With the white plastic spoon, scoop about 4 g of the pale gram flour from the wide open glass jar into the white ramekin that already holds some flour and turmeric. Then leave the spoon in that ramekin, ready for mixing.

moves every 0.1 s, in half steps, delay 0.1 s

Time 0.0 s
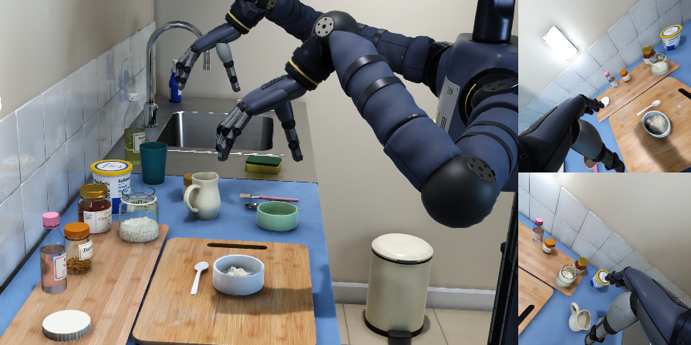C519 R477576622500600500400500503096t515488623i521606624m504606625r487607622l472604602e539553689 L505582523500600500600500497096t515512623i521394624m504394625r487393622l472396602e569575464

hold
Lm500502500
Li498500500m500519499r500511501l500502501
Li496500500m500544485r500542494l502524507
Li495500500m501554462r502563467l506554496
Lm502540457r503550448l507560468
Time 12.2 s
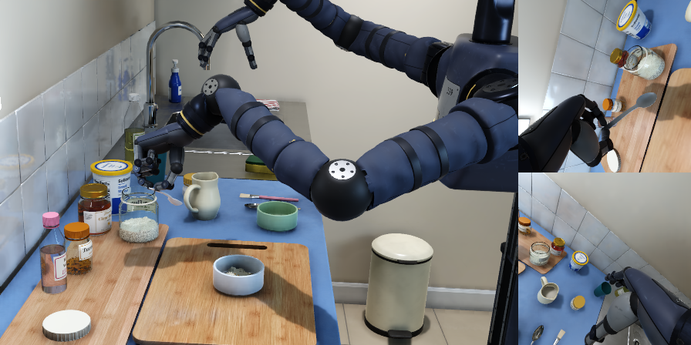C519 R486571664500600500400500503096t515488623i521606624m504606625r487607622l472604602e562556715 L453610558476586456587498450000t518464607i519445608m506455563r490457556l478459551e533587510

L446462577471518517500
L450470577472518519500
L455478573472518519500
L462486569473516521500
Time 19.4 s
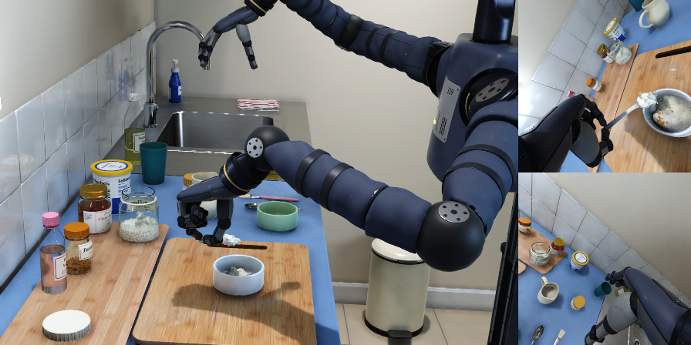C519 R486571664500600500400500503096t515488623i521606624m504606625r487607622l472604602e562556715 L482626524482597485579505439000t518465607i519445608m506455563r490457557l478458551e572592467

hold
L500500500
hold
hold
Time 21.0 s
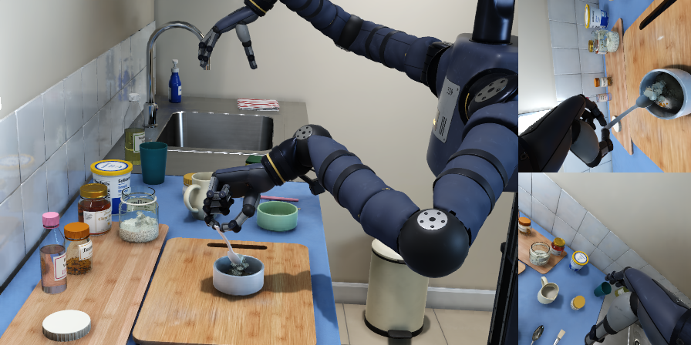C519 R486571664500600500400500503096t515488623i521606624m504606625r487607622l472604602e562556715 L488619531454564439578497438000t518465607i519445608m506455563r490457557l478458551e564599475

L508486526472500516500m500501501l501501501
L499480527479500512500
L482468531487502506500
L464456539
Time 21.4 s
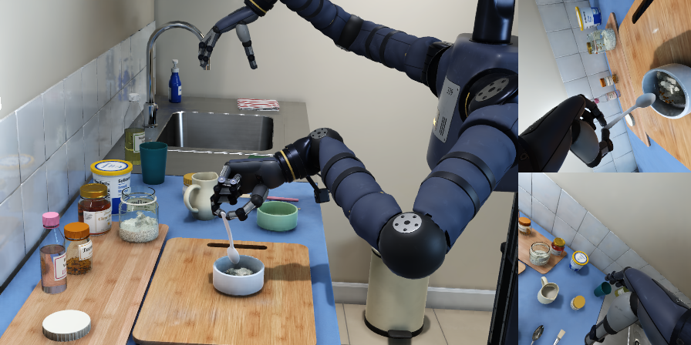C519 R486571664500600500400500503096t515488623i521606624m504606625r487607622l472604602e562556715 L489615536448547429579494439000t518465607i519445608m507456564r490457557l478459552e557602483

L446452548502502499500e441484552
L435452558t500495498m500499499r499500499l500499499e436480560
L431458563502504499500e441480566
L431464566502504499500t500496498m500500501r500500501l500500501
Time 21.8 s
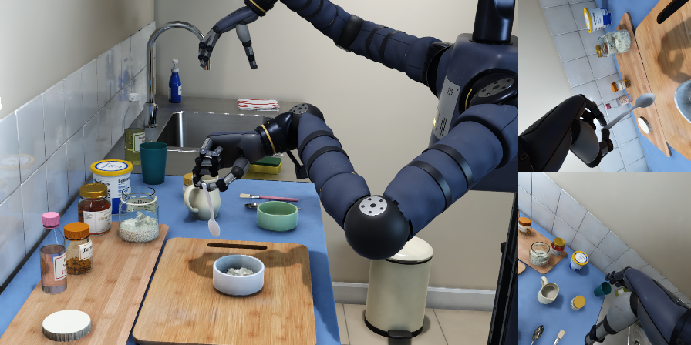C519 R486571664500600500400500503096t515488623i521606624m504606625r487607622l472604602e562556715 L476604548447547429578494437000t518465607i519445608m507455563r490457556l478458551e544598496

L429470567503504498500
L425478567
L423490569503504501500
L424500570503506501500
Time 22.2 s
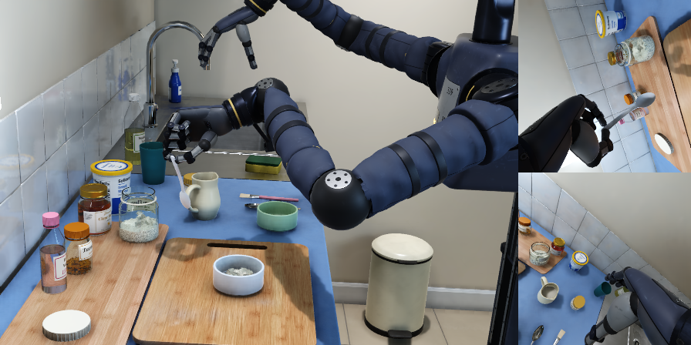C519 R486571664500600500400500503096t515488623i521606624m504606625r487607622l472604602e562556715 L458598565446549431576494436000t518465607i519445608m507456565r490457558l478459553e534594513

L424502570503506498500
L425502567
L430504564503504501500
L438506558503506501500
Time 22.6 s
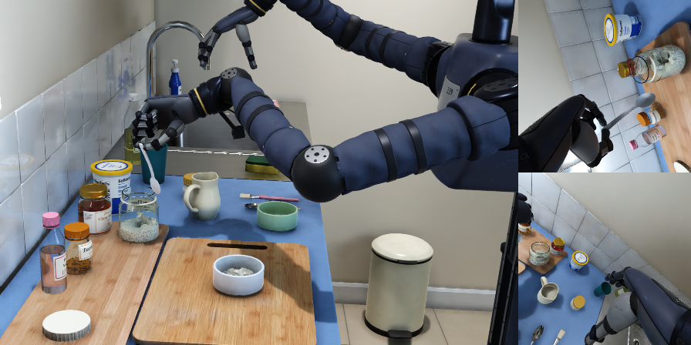C519 R486571664500600500400500503096t515488623i521606624m504606625r487607622l472604602e562556715 L443599578446551433575493434000t518465607i519445608m507456565r490457558l478459553e529589532

L451506545
L465504531503504501500
L481502515
hold
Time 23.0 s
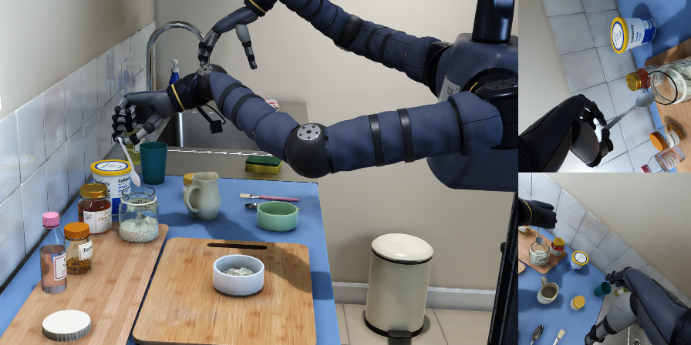C519 R485571664500600500400500503096t515488623i521606624m504606625r487607622l472604602e562556715 L434599588444552435573494432000t518465607i519445608m507456565r490457558l478459553e528585542

hold
hold
hold
hold
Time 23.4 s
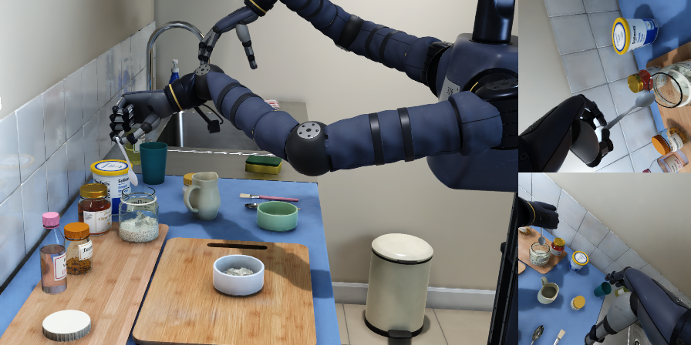C519 R486571664500600500400500503096t515488623i521606624m504606625r487607622l472604602e562556715 L434600588444552435573494432000t518465607i519445608m507456565r490457558l478459553e528585542

L503526505492502503500
L507552510484502506500
L509566511483502507500e507526507
L509566511486502507500
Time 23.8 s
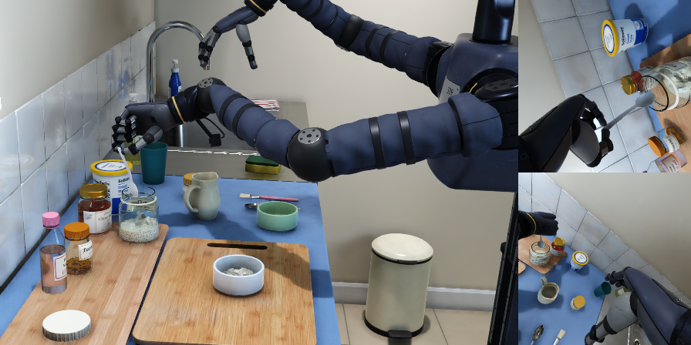C519 R486571664500600500400500503096t515488623i521606624m504606625r487607622l472604602e562556715 L435609589441544432572491432000t518465607i519445608m507456565r490457558l478459553e529590543

L507560507491502504500
L506550506497500502500
L504536502498500501500
L501528502
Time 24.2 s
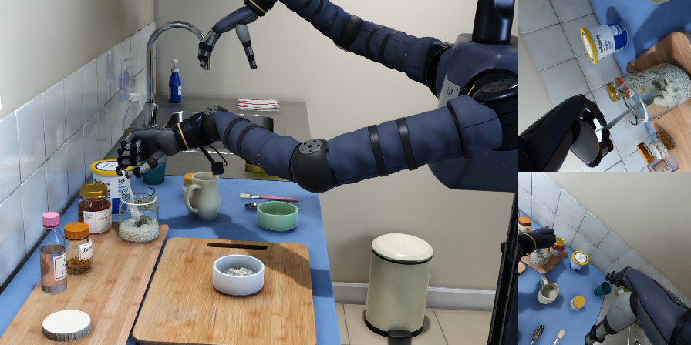C519 R486571664500600500400500503096t515488623i521606624m504606625r487607622l472604602e562556715 L436620590440539430572489432000t518465607i519445608m507456565r490457558l478459553e531595545

L500522500502500499500
L500522500503500498500
L500516500508500494500
L502508499513500491500
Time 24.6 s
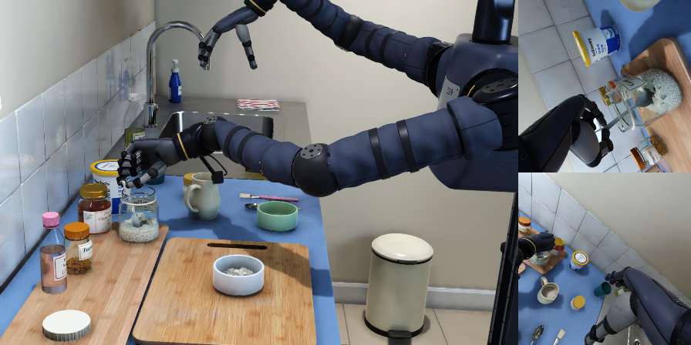C519 R486571664500600500400500503096t515488623i521606624m504606625r487607622l472604602e562556715 L436625591441543432572490431000t518465607i519445608m507456565r490457558l478459553e532596545

L501502497515500490500
L499504498517500489500
L499504498518500488500
L498502497517500486500
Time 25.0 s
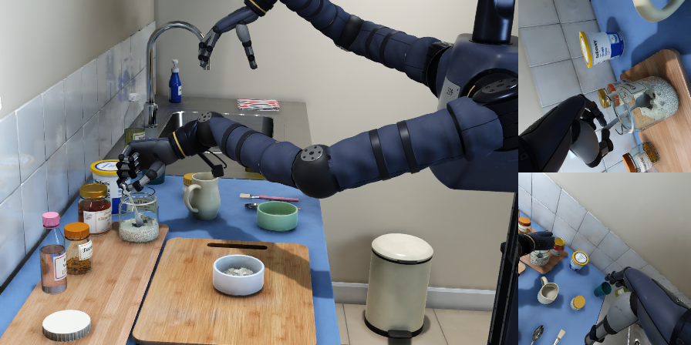C519 R486571664500600500400500503096t515488623i521606624m504606625r487607622l472604602e562556715 L436626591445556438571492430000t518465607i519445608m507456565r490457558l478459553e532596544

L498500497517500486500
L498498497518500488500
L498496494518500488500
L496494491520500487500
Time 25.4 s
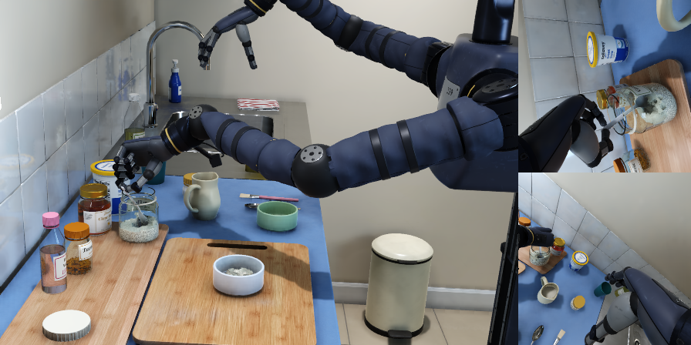C519 R486571664500600500400500503096t515488623i521606624m504606625r487607622l472604602e562556715 L436626590451569446571494429000t518465607i519445608m507456565r490457558l478459553e531595542

L492494488522498485500
L491492487523496484500
L492492481523490484500
L492490477525486483500
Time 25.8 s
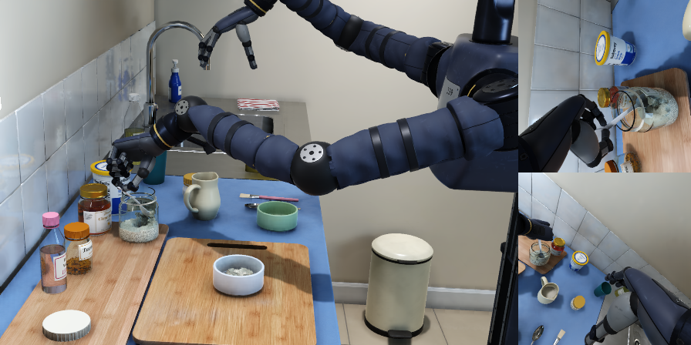C519 R486571664500600500400500503096t515488623i521606624m504606625r487607622l472604602e562556715 L434625587464584459574498433000t518465607i519445608m507456565r490457558l478459553e530593540

L493492476527486482500
L494496473528486484500
L493498468529486485500
L493500468530486484500
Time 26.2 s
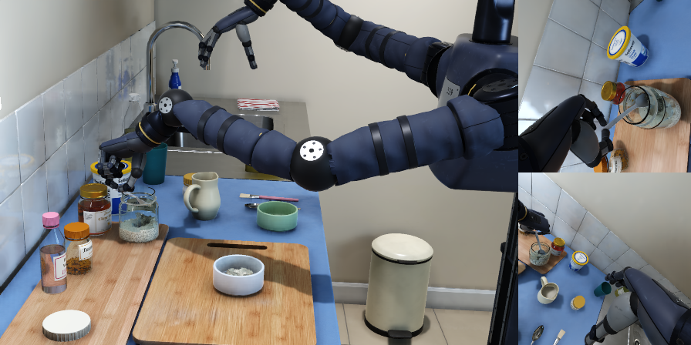C519 R486571664500600500400500503096t515488623i521606624m504606625r487607622l472604602e562556715 L433625582477594473580502440000t518465607i519445608m507456565r490457558l478459553e529591538

L495500475527488487500
L497496481524492489500
L497480488519496492500
L497464492513500494500
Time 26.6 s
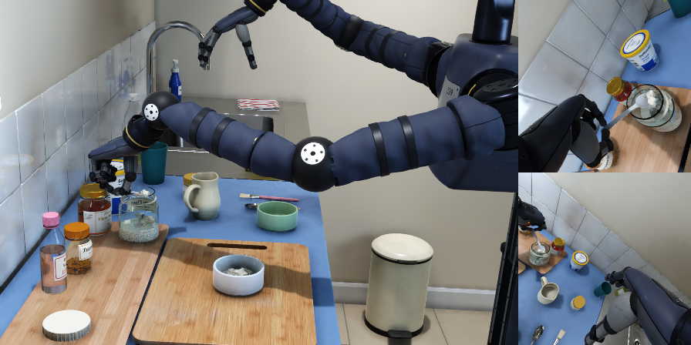C519 R485571664500600500400500503096t515488623i521606624m504606625r487607622l472604602e562556715 L432622578488599491584505446000t518465607i519445608m507456565r490457558l478459553e529590536

L498458494507500496500
L499460496503500498500
L500474500
L500492500
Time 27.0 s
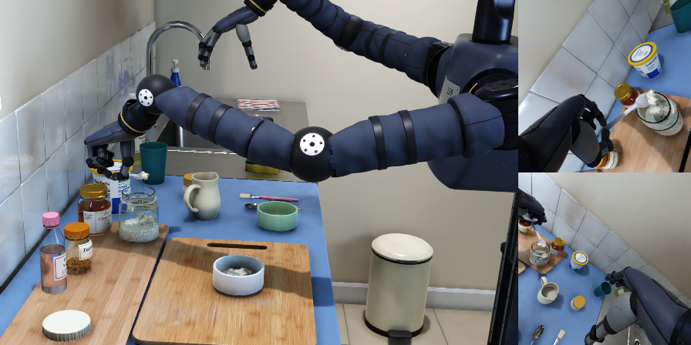C519 R486571664500600500400500503096t515488623i521606624m504606625r487607622l472604602e562556715 L432616578489599493584505446000t518465607i519445608m507456565r490457558l478459553e528586536

hold
hold
hold
L513500484502498492500
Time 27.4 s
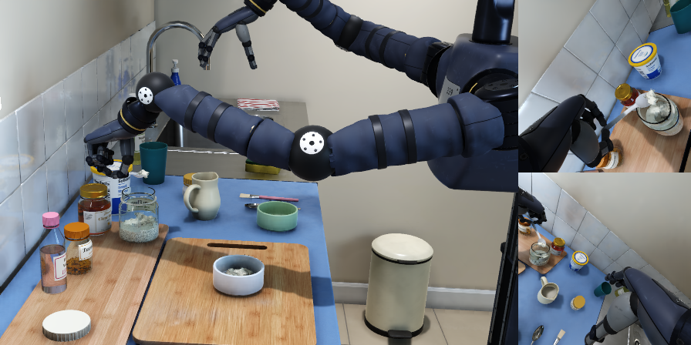C519 R486571664500600500400500503096t515488623i521606624m504606625r487607622l472604602e562556715 L432616578489599493584505446000t518465607i519445608m507456565r490457558l478459553e528586536

L525500469503498483500
L531502460505498482500e502502463
L538504455503500483500
L545506445503500486500
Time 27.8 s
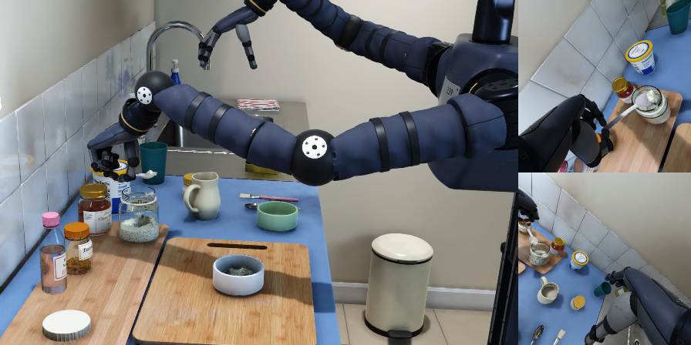C519 R486571664500600500400500503096t515488623i521606624m504606625r487607622l472604602e562556715 L439616569501600495585496447000t518465607i519445608m507456565r490457558l478459553e529587528

L552508441502500489500
L555506439501502490500
L555506439501504490500
L555506439502504492500
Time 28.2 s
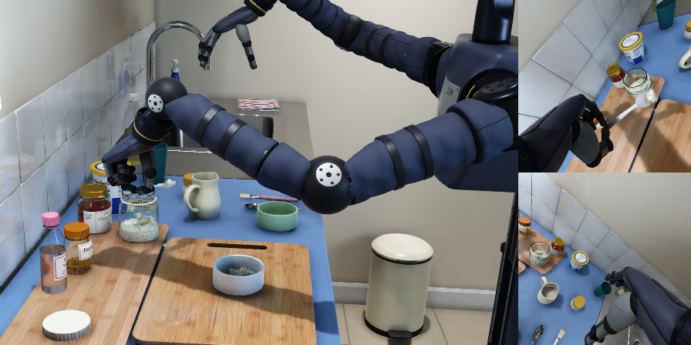C519 R486571664500600500400500503096t515488623i521606624m504606625r487607622l472604602e562556715 L453618555509600496583490445000t518465607i519445608m507456565r490457558l478459553e534595514

L555506439501502494500
L555506439499502496500
L556508440499504498500
L555516442
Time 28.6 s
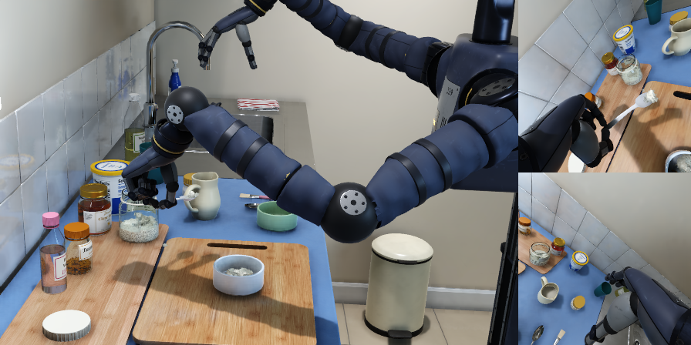C519 R486571664500600500400500503096t515488623i521606624m504606625r487607622l472604602e562557715 L463619543510599496582489444000t518465607i519445608m507456565r490457558l478459553e543601500

L553522443497504499500
L552528445497506499500
L551532447497504502500
L548532449497502502500
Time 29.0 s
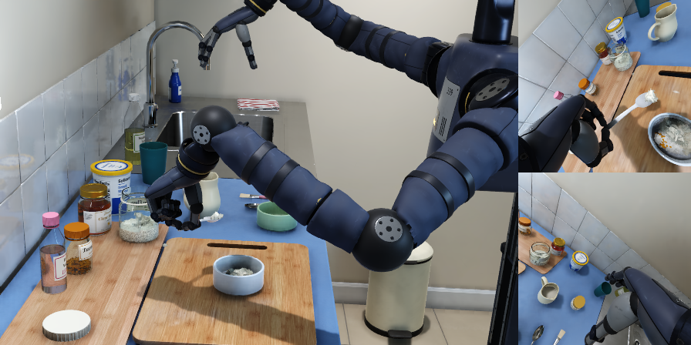C519 R485571664500600500400500503096t515488623i521606624m504606625r487607622l472604602e562557715 L475625530509599493581489442000t518465607i519445608m507456565r490457558l478459553e555606488

L544532454495504503500
L536528464
L525520476497502502500
L511510488
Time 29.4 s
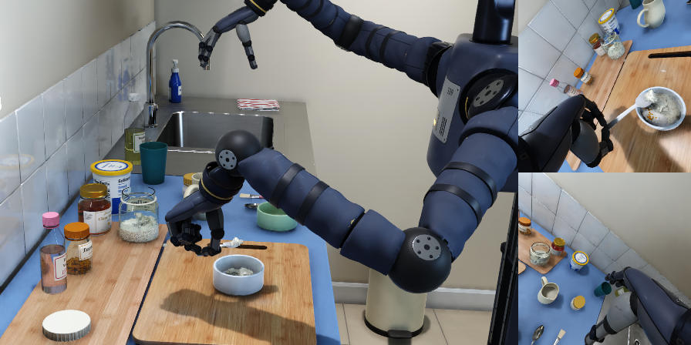C519 R486571664500600500400500503096t515488623i521606624m504606625r487607622l472604602e562556715 L482631522506599490580489441000t518465607i519445608m507456565r490457558l478459553e565608481

L503504498500500500500
hold
hold
hold
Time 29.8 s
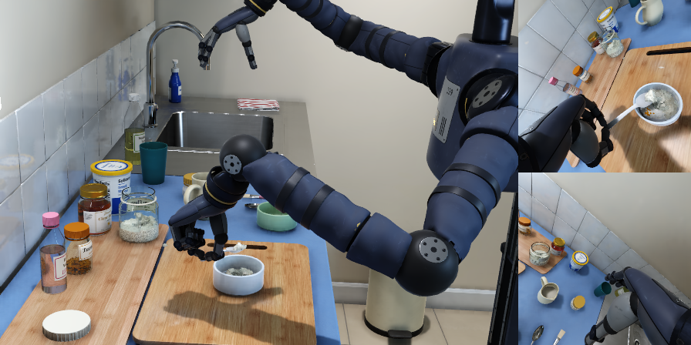C519 R485571664500600500400500503096t515488623i521606624m504606625r487607622l472604602e562556715 L483631522506599490580489441000t518465607i519445608m507456565r490457558l478459553e565608480

L501494502493500504500
L503490505485502510500
L506486508478502517500
L508484512473500521500
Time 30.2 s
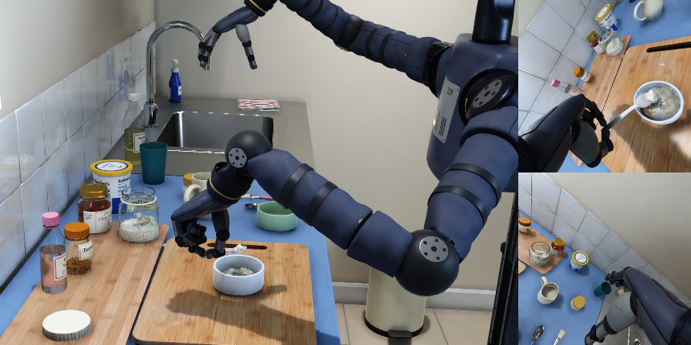C519 R485571664500600500400500503096t515488623i521606624m504606625r487607622l472604602e562556715 L483629522498598480580489441000t518465607i519445608m507456565r490457558l478459553e566608480

L509484513470500520500
L508482516470502520500
L509482518470502520500
L511484519467502520500
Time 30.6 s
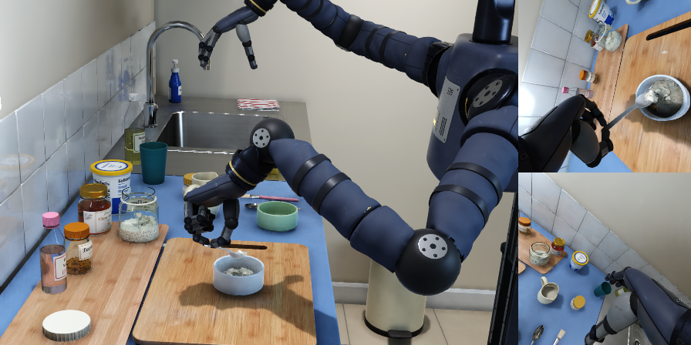C519 R486571664500600500400500503096t515488623i521606624m504606625r487607622l472604602e562556715 L485625525483590459581489443000t518465607i519445608m507456565r490457558l478459553e565607480

L513484523467502520500
L516482523469500518500
L515482522469500518500
L514486524467500520500
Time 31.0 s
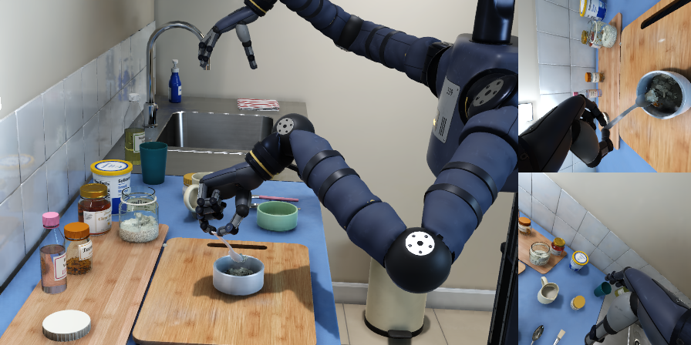C519 R486571664500600500400500503096t515488623i521606624m504606625r487607622l472604602e562556715 L487621529471574439583488445000t518465607i519445608m507456565r490457558l478459553e562608483

L515486526467500520500
L514488524469500518500
L511494519476500514500
L508502512486500507500t500495497i501504498m500500501r500501500
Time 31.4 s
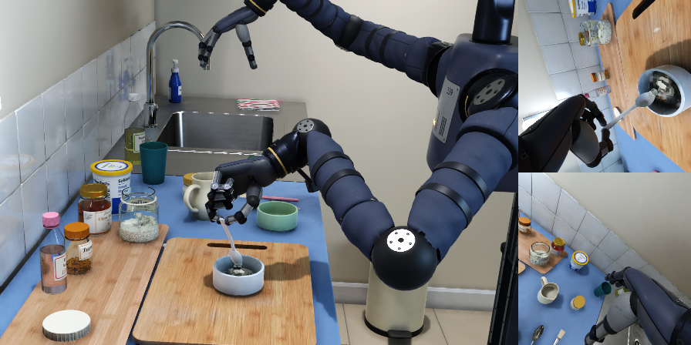C519 R486571664500600500400500503096t515488623i521606624m504606625r487607622l472604602e562556715 L490618533462554425584487448000t518465607i519445608m507456565r490457558l478459553e559610487

L499510496505500497500
L491518482522500485500
L486520476531500482500
L487522477533500480500
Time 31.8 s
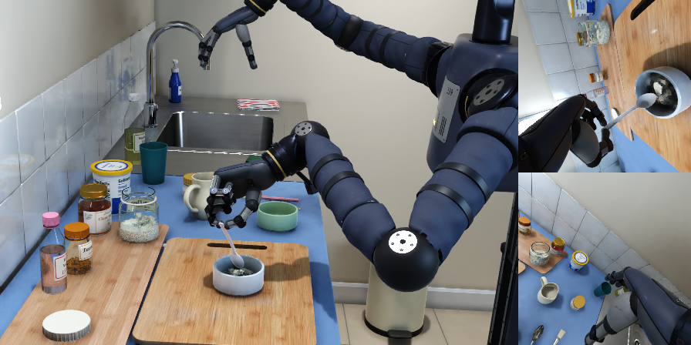C519 R486571664500600500400500503096t515488623i521606624m504606625r487607622l472604602e562556715 L488622531467565432584487447000t518465607i519445608m507456565r490458558l478459553e561610485

L489524481533500480500
L491528482533500480500
L492532484534500482500
L494536487534500482500
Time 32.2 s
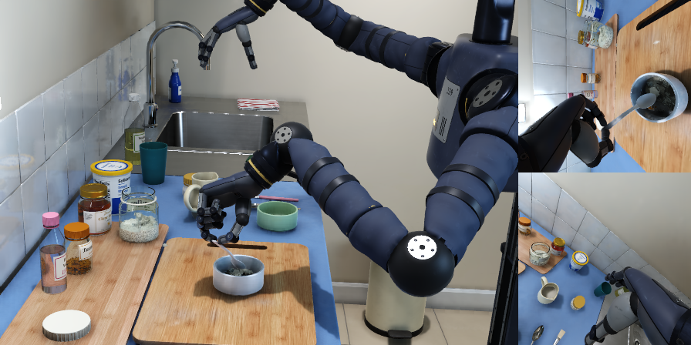C519 R486571664500600500400500503096t515488623i521606624m504606625r487607622l472604602e562556715 L487629528478584450582488443000t518465607i519445608m507456565r490458558l478459553e566610481

L493538490531500482500
L496540493531500482500t500494497m500500499r500499499l501500499
L498534497526500485500
L501530497521500488500m500499498r500499498
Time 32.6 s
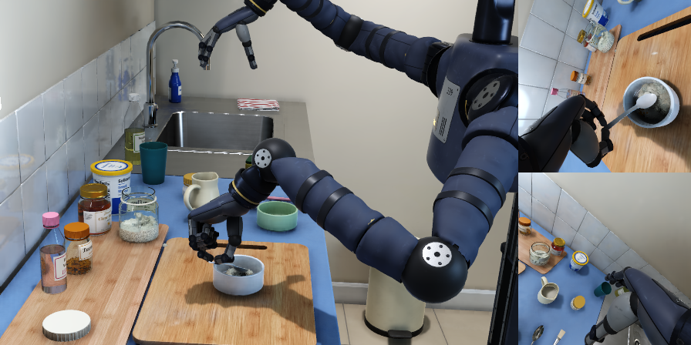C519 R486571664500600500400500503096t515488623i521606624m504606625r487607622l472604602e562557715 L486637527490595471580490441000t518465607i519445608m507456565r490457557l479459552e569611480

L502524499518500491500
L500520500513500491500
L500512500
L500504500
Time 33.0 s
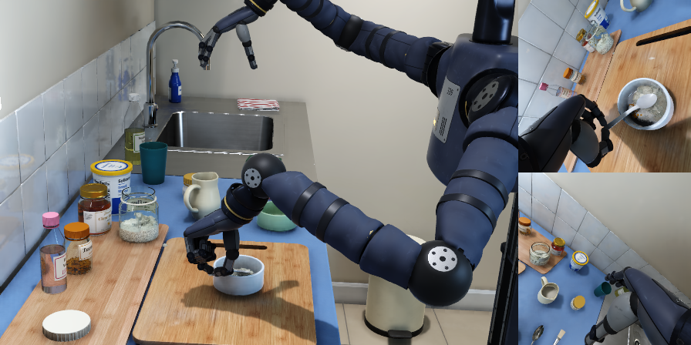C519 R486571664500600500400500503096t515488623i521606624m504606625r487607622l472604602e562556715 L486642527496598480580491440000t518465607i519445608m507455563r490457556l479459552e571612480

hold
hold
hold
hold
